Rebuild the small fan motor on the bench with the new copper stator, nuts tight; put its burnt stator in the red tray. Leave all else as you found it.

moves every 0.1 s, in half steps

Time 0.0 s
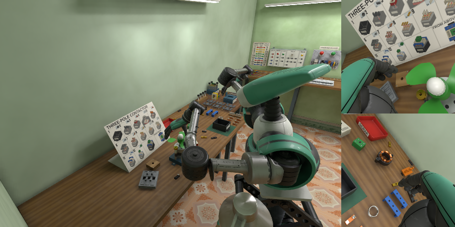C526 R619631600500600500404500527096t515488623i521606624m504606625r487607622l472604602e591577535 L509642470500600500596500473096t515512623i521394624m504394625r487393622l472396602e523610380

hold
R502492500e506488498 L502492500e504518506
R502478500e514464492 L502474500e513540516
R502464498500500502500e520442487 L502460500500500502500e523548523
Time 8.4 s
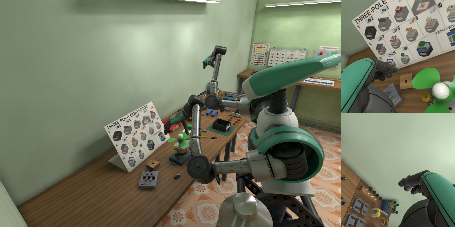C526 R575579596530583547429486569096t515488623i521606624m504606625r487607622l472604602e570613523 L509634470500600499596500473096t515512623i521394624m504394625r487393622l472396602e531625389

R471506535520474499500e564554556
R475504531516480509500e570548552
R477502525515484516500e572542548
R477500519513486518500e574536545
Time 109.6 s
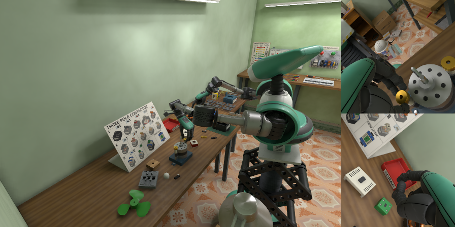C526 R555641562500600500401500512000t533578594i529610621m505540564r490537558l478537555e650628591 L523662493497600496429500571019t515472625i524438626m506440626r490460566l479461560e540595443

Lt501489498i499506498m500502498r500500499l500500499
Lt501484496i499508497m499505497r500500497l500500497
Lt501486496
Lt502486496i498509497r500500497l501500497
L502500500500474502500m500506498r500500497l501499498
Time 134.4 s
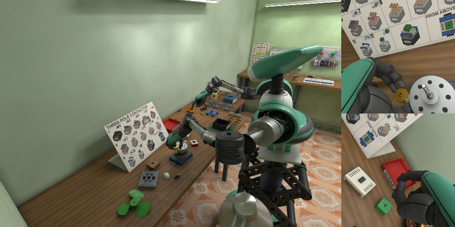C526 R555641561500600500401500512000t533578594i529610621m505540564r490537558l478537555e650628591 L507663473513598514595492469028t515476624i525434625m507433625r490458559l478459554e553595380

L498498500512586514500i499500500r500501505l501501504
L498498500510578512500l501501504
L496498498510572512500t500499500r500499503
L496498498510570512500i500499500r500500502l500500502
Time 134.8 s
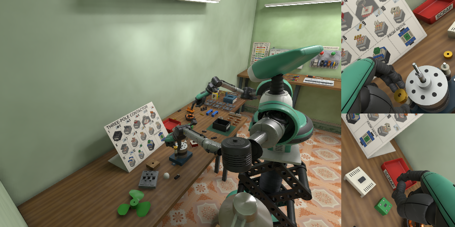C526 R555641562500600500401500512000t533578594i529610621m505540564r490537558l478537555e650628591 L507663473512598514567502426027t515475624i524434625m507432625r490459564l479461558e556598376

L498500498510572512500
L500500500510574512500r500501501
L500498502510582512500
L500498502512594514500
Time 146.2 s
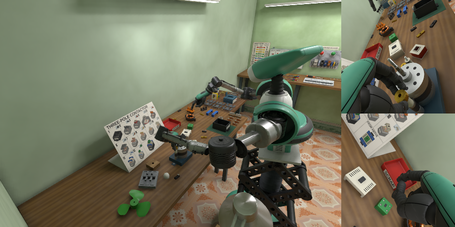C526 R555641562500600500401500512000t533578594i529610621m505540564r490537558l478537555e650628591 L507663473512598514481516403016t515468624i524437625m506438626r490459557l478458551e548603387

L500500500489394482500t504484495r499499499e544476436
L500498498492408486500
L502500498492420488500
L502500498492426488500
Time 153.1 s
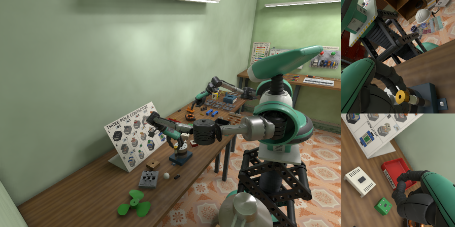C526 R555641562500600500401500512000t533578594i529610621m505540564r490537558l478537555e650628591 L507662473512598515403509521017t515471624i524440625m506438625r490460561l479460555e538604422

L500500498489406484500t501489497i499505499m500505498l500500498
L500498498487392482500t501489497r500499497l500499498
L500498498487390482500t502487496i498507498m500506497l500499498e519502405
L502498498487388482500t503486496i498508497m500508497r500499498
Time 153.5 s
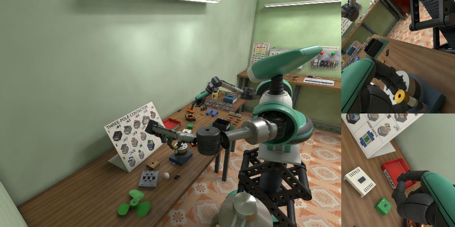C526 R555641562500600500401500512000t533578594i529610621m505540564r490537558l478537555e650628591 L507662473512598514417517448016t513469624i524439625m506437625r490459558l479459552e540605408

L502498500487388482500t504486496i498509497r500499498l500499499
L500498500489388482500l500499499e544490396
L500498498489390482500r499499499
L500500498489390482500
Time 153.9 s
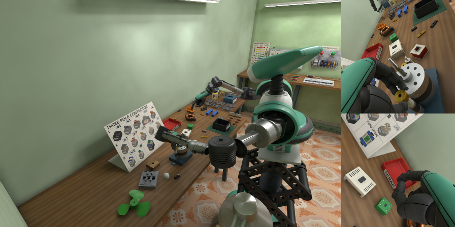C526 R555641562500600500401500512000t533578594i529610621m505540564r490537558l478537555e650628591 L507662473512598514481516403016t514469624i524439626m506438625r490458556l478458551e548603387

L500500498489396484500e546478434
L500500498490408486500
L502500498492420488500
L502500498492426488500
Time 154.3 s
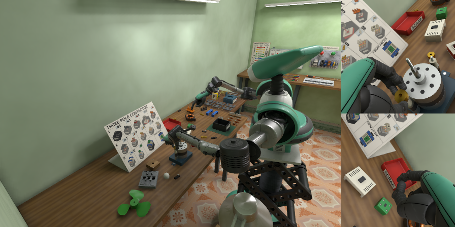C526 R555641562500600500401500512000t533578594i529610621m505540564r490537558l478537555e650628591 L507662473512598515544508411016t514469624i524439626m506438625r490458556l478458551e555599377

L502500498492428490500
L502500498490428490500
L502502498490422488500e492480508
L500502498490416486500
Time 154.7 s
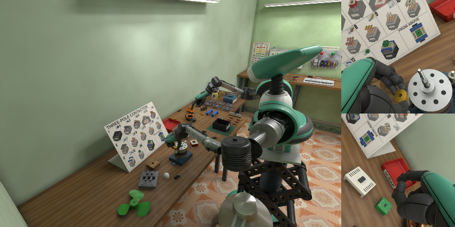C526 R555641562500600500401500512000t533578594i529610621m505540564r490537558l478537555e650628591 L507662474512598515584498446016t515469624i525439626m506438624r490458556l478458551e556597376

L500500498488410486500
L500502498485400484500
L500502498485392484500e451474578
L502502498485390482500
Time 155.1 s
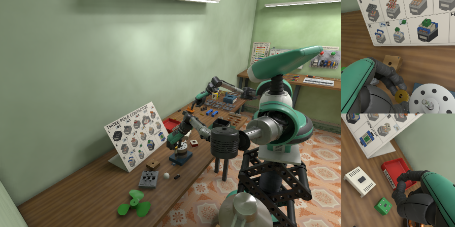C526 R555641562500600500401500512000t533578594i529610621m505540564r490537558l478537555e650628591 L507662474511598516598486515016t515470624i524439625m506440624r490458556l478458551e549593387

L502500498485390482500
L502500498485390480500e461488597
L502500498485390480500t502484495m500504499r500499500
L502500500485390482500e477498589
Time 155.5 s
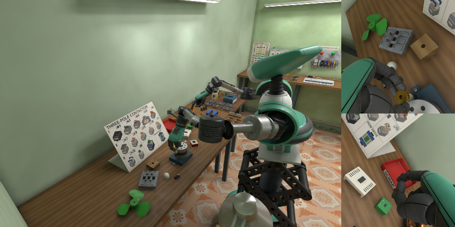C526 R555641562500600500401500512000t533578594i529610621m505540564r490537558l478537555e650628591 L507662473512598515555481581016t516471624i524440625m506440624r490458556l478458551e541590406

L502500500487398482500
L502500500494434488500
hold
hold
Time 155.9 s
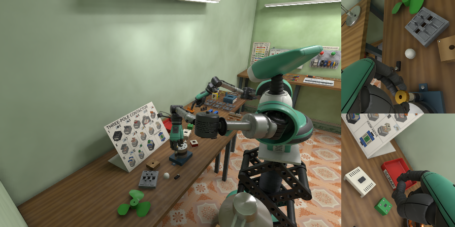C526 R555641562500600500401500512000t533578594i529610621m505540564r490537558l478537555e650628591 L507662473512598515519483597016t516471624i524440625m506440624r490457556l478458551e539591416

hold
L502500500500504500500t501487496i498506498m500503498
L502500500502514502500t500496499i499502500m500501500
L502500500506546506500t500501500i500499500m500499500
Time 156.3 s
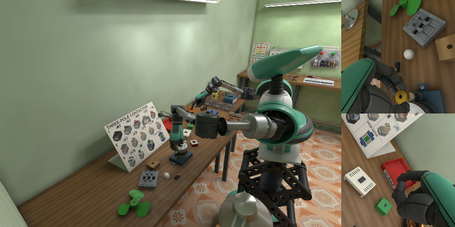C526 R555641562500600500401500512000t533578594i529610621m505540564r490537558l478537555e650628591 L507662473512598514522483596017t516471624i524439625m506440624r490457556l478458551e539591415

L502500500510578512500t500501500i500499500m500499500
L500498498513596516500t499502500i500499500m500498500e518488429
L500498500513600516500t499502500i500499500m500497500
L500498500513602516500t499503500i500498500m500497500
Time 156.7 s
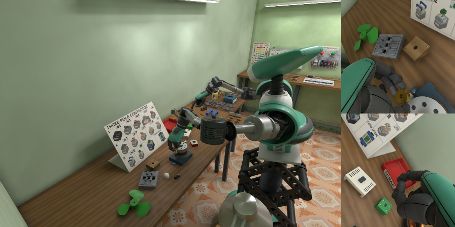C526 R555641562500600500401500512000t533578594i529610621m505540564r490537558l478537555e650628591 L507662473512598514581482556023t515474625i525436626m506437624r490457556l478458551e542590402

L500498500513602516500t500501500i500498499e537508409
L500498500513602516500
L500498500515602516500i500499500m500499500r500500501l500500501
L500502498515602516500t500499500m500498501r500501502l500502504
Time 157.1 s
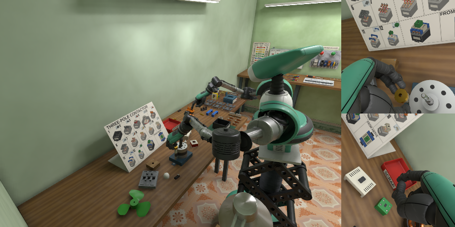C526 R555641562500600500401500512000t533578594i529610621m505540564r490537558l478537555e650628591 L507662474513598514598489485026t515475625i525434625m506435625r490457557l478458551e550593385

L500500498515600516500i499499501r500503503l500501503
L498498498513590516500r500502503l500500503
L498498498512578514500l501500502e517506479
L498498500508574512500r500500502
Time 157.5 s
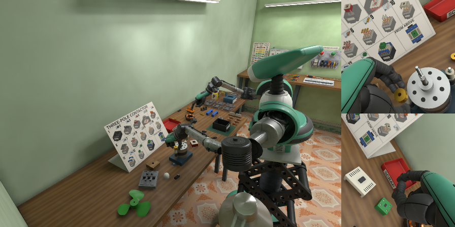C526 R555641562500600500401500512000t533578594i529610621m505540564r490537558l478537555e650628591 L507662473512598514571501430026t515474625i524433626m506433625r490460560l478460555e556596376

L498498502504576514500m501500500r500500502l500500502
L500498502499580518500r500500502l500500502
L500500502497586520500r500500502
L502498502495594520500i500499500m500499500r500500502
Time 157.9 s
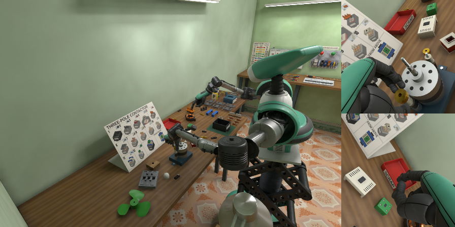C526 R555641561500600500401500512000t533578594i529610621m505540564r490537558l478537555e650628591 L507662473507600507520506402026t515474625i524433626m507433625r490460563l478460557e554598378

L502498504494574514500r500500502l501500501
L502498502498538506500r500500502
Lr500500502
Ll500501501
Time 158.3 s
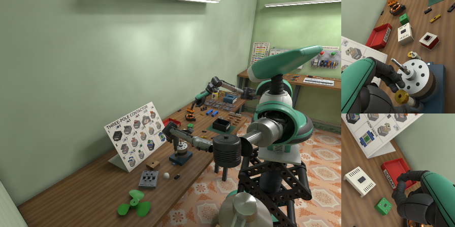C526 R555641562500600500401500512000t533578594i529610621m505540564r490537558l478537555e650628591 L507662474504600505494505400027t515474625i524432626m506432625r490460565l479460558e551599383

Lt500499500i500502500m500501500r500500501
L500500502t500494500i500506500m500505500l500501501
Li500506500
L500498502t499495500i500507500m500506500
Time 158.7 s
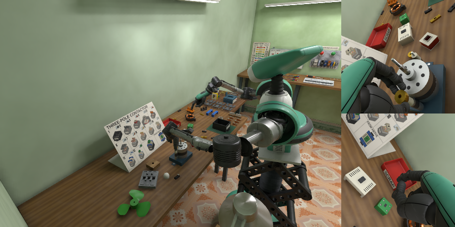C526 R555641562500600500401500512000t533578594i529610621m505540564r490537558l478537555e650628591 L507662474504600505495505400020t516471625i524437626m506436626r490460566l478461559e551599383

L500498502t499500500i500502500m500506500
L500500502498480500500t500494498i499504498m500502498
L500502500496448498500t501486496i499506497m500504497r500499498l501500498
L500502498496424498500t502484495i499506498r500500497
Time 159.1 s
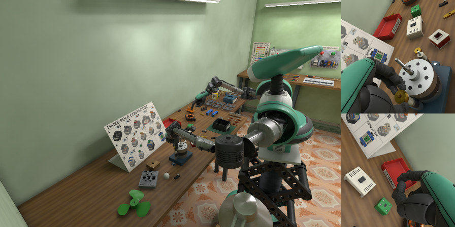C526 R555641562500600500401500512000t533578594i529610621m505540564r490537558l478537555e650628591 L507662474504600503518503402018t514471624i524439625m507438625r490460565l479461558e552598381

L500500498498418498500t502485496m499505498l501499497
L500500500498420496500t503484496i499508498m499506498r500500497
L500500500498422496500t503483495i498509497m499508497r500500497l501500498
L500500500498418496500t503482495i498510497m500508497r500500497l500500498
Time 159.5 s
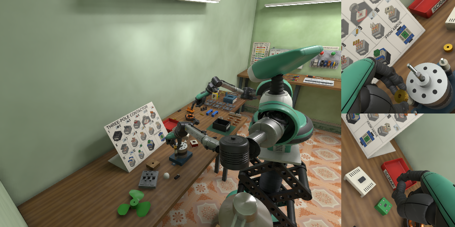C526 R555641562500600500401500512000t533578594i529610621m505540564r490537558l478537555e650628591 L507662474504600504568500427017t514470624i524438626m506438625r490460561l479460555e555597378

L500500500498410496500r500500497l500500498
L500500500498402496500l500500498
L500500500496392496500r500499497l500499498
L500502500496386494500e449488586
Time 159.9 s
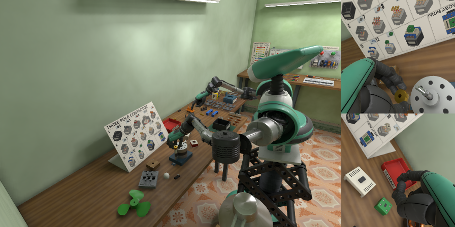C526 R555641562500600500401500512000t533578594i529610621m505540564r490537558l478537555e650628591 L507662474503600505599497489017t515470625i524438626m506438625r490459558l479460553e550596385

L500502500496382494500
L500500500494382494500t504482494r500499499l500499498e454490608
L500502500494382492500
L500502500496382492500e471508601
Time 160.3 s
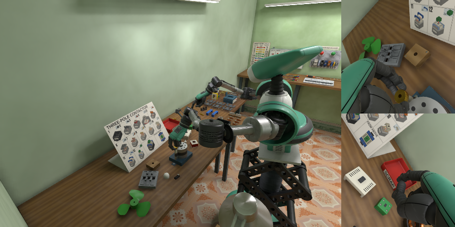C526 R555641562500600500401500512000t533578594i529610621m505540564r490537558l478537555e650628591 L507662474503600505574495567017t515470625i524438626m506438625r490458557l478458551e541594404

L502502500496382492500r499499499e481502591
L504502500494384492500e489480590
L504502500494384492500e497462586
L502500500496400494500e502462568
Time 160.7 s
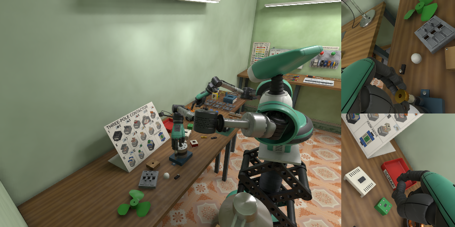C526 R555641562500600500401500512000t533578594i529610621m505540564r490537558l478537555e650628591 L507662474503600503501496600017t516470625i524438626m506439625r490458556l478458551e538591422

L500500502500442496500
hold
hold
hold
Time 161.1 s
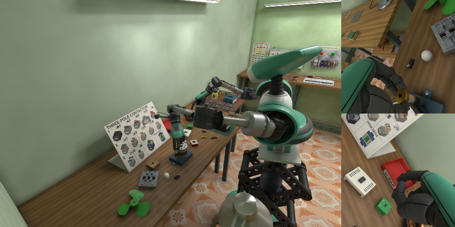C526 R555641561500600500401500512000t533578594i529610621m505540564r490537558l478537555e650628591 L507662474503600504485496599017t516470624i524438626m506438625r490458556l478458551e538589427

hold
L500500500500498500500
L500498500500486498500
L500494500500476498500e502490512
